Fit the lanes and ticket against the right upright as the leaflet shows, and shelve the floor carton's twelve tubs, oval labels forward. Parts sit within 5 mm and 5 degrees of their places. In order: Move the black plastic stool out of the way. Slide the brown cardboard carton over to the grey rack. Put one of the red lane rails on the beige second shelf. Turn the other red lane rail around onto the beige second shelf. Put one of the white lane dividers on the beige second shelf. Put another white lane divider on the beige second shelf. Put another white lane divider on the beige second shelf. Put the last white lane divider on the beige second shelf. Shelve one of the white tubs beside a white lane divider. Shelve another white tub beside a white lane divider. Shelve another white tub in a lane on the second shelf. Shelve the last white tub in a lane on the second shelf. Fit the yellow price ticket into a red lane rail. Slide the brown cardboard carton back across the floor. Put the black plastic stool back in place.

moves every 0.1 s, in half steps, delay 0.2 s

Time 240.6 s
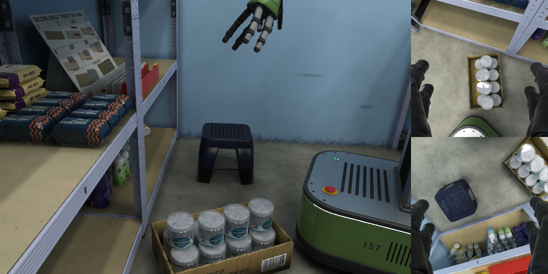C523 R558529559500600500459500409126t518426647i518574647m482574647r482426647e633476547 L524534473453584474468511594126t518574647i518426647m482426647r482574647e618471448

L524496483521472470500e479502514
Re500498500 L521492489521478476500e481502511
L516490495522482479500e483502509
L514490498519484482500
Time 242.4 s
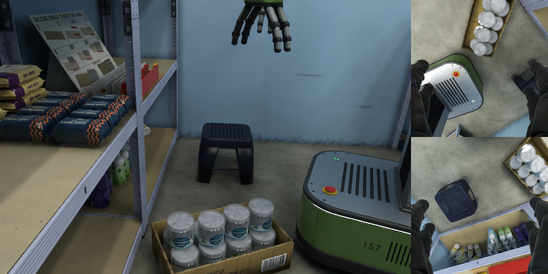C523 R558531559500600500459500409126t518426647i518574647m482574647r482426647e633476547 L535533468500600500437500577126t518574647i518426647m482426647r482574647e611473453

R503536500e500536500 L501536498e500538500
R503542500e500540500 L503542500e500540500
R503548500e500542500 L503548500e500542500
R500550500e500544500 L502550501e500544500
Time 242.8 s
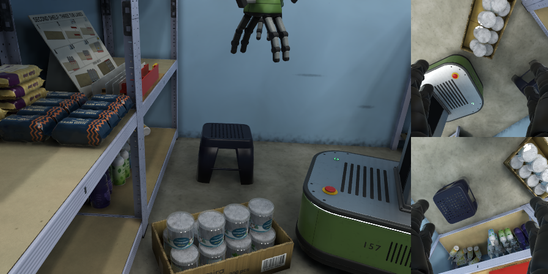C523 R558537559500600500459500409126t518426647i518574647m482574647r482426647e633482547 L535539468500600500437500577126t518574647i518426647m482426647r482574647e610479453

R500546500e500544500 L500546500e499544502
R500542500e500544500 L500542500e500544500
R503540500e500544500 L501540498e500544500
R503542500e500544500 L503544500e500544500
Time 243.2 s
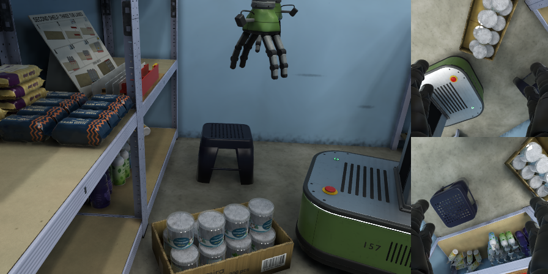C523 R558548559500600500459500409126t518426647i518574647m482574647r482426647e633492547 L535550468500600500437500577126t518574647i518426647m482426647r482574647e611489453

R502542501e500544500 L503544500e500544500
R500544500e500544500 L502542501e500544500
R500544500e500544500 L500542500e497544500
R501544498e500544500 L500544500e499544502
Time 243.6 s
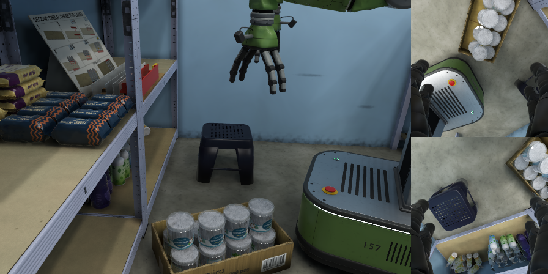C523 R558557559500600500459500409126t518426647i518574647m482574647r482426647e633501547 L535560468500600500437500577126t518574647i518426647m482426647r482574647e611498453

R503540500e500544500 L501542498e500544500
R503540500e500544500 L503540500e500544500
R502542501e500544500 L503540500e500544500
R500544500e500544500 L502544501e500544500
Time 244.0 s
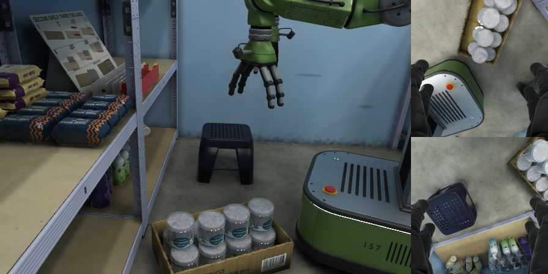C523 R558566559500600500459500409126t518426647i518574647m482574647r482426647e633511546 L535569468500600500437500577126t518574647i518426647m482426647r482574647e611507453

R500542500e500544500 L500542500e497544500
R500542500e500544500 L500542500e497544500
R502542501e500544500 L501542498e500544500
R503544500e500544500 L501544498e500544500
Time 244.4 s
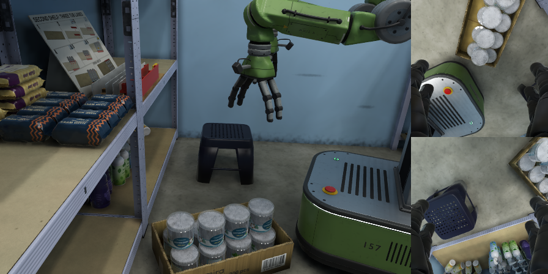C523 R558576559500600500459500409126t518426647i518574647m482574647r482426647e633520547 L535578468500600500437500577126t518574647i518426647m482426647r482574647e611517453

R501542498e500544500 L500542500e500544500
R500544500e500544500 L502544501e500544500
R500542500e500544500 L502542501e500544500
R503542500e500544500 L503542500e500544500
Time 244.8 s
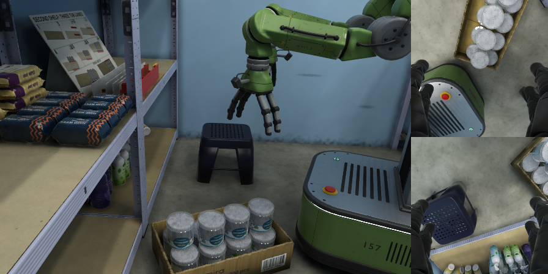C523 R558585559500600500459500409126t518426647i518574647m482574647r482426647e633530547 L535588468500600500437500577126t518574647i518426647m482426647r482574647e611526453

R501542498e500544500 L500542500e500544500
R500544500e500544500 L501544498e500544500
R500544500e500544500 L500544500e500544500
R502542501e500544500 L500542500e500544500
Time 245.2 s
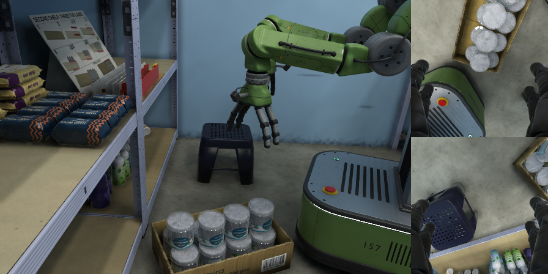C523 R558595559500600500459500409126t518426647i518574647m482574647r482426647e633539546 L535597468500600500437500577126t518574647i518426647m482426647r482574647e611536453

R502540501e500544500 L502540501e500544500
R500542500e500544500 L503542500e500544500
R501542498e500544500 L501542498e500544500
R501544498e500544500 L500544500e499544502
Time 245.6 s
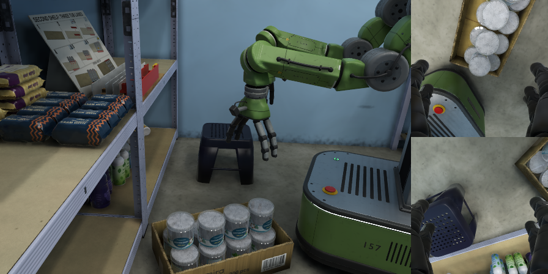C523 R558604559500600500459500409126t518426647i518574647m482574647r482426647e633548547 L535606468500600500437500577126t518574647i518426647m482426647r482574647e611545453

R502542501e500544500 L500542500e497544500
R502544501e500544500 L500542500e500544500
R500542500e500544500 L500540500e500544500
R501542498e500544500 L500542500e500544500
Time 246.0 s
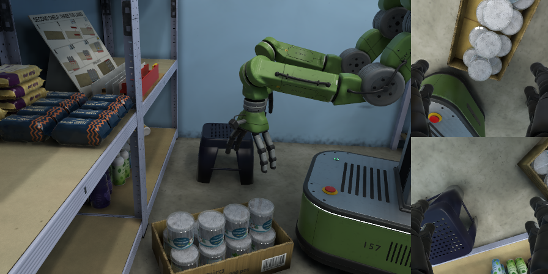C523 R558613559500600500459500409126t518426647i518574647m482574647r482426647e633558547 L535616468500600500437500577126t518574647i518426647m482426647r482574647e611555453

R500538500e500542500 L501540498e500542500
R500534500e500540500 L503534500e500540500
R500528500e500536500 L502526501e500536500
R500520500e500528500 L500520500e497526500
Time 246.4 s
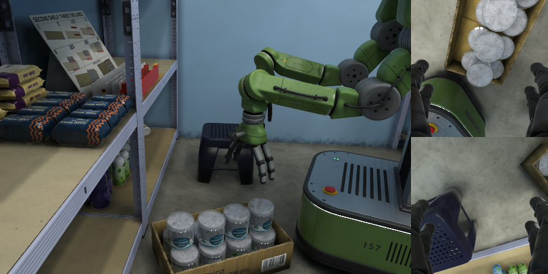C523 R558622559500600500459500409126t518426647i518574647m482574647r482426647e633567547 L535625468500600500437500577126t518574647i518426647m482426647r482574647e610564453

R503514500e500516500 L500514500e497516500
R500508500e500508500 L500508500
hold
R500500500
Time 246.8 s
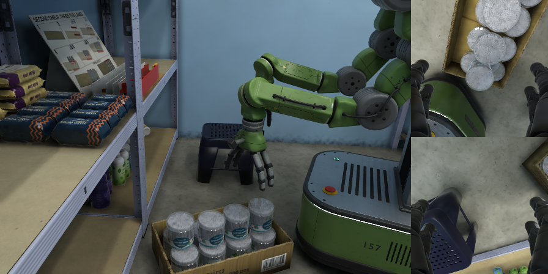C523 R558627559500600500459500409126t518426647i518574647m482574647r482426647e633573547 L535630468500600500437500577126t518574647i518426647m482426647r482574647e610570453

hold
hold
R500506477500484500500t500503500i500498500m500498500r500502500 L480504497t500497500i500503500m500503500r500497500
R498512450500464500500t500508500i500492500m500492500r500508500 L455510493t500492500i500508500m500508500r500492500
R498520428500448500500t500512500i500488500m500488500r500512500 L429516490t500488500i500512500m500512500r500488500
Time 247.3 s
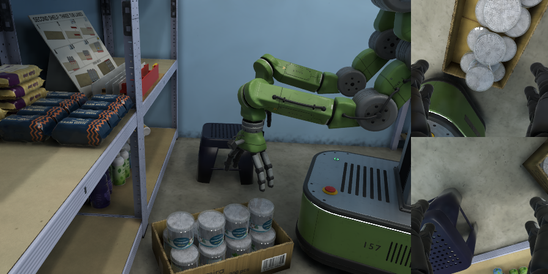C523 R558628559500600500459500409126t518426647i518574647m482574647r482426647e633573547 L535630468500600500437500577126t518574647i518426647m482426647r482574647e610570454

R496522414500438500500t500511500i500489500m500489500r500511500 L414518486t500489500i500511500m500511500r500489500
R496524408499434502500i500499500m500499500r500502500 L407518486502498501500t500492500i500504500m500504500r500496500
R494522407499434502500t500504502i500490502m500490502r500510502 L407518486i500504500m500504500r500496500
R496522408499434502500t500494500i500499500m500499500r500501500 L409518487t500500501i500511501m500511501r500489501
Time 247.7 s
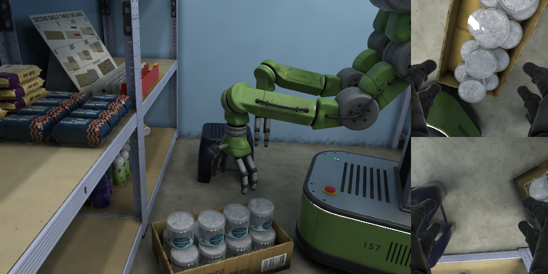C523 R557631545501600501493501400108t518438647i518562647m482562647r482438647e633574544 L521633466501600500437501577108t518562647i518438647m482438647r482562647e597570455

R496522411499436502500t500499499i500498499m500498499r500503499 L414516486t500505500i500501500m500501500r500499500
R497520422497444500500t500501498i500500498m500500498 L427512489t500499499i500500499m500500499r500500499
R496514436497454500500t500504500i500497500m500497500r500503500 L443508491t500490500i500512500m500512500r500488500
R499510456499468502500t500517501i500477501m500477501r500523501 L458506495t500498499i500499499m500499499r500501499
